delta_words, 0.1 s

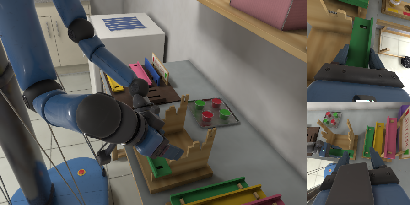R 53 419 402, 59 70 40, 56 0 -83, 64. L 25 648 593, 25 73 -64, -93 1 -35, 59. Base. Camera 738, 3 60 80, 100 -5 0

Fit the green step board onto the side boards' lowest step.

R right 0 L left 1 down 5 away 1 tipaway 0 close 10 B500500500
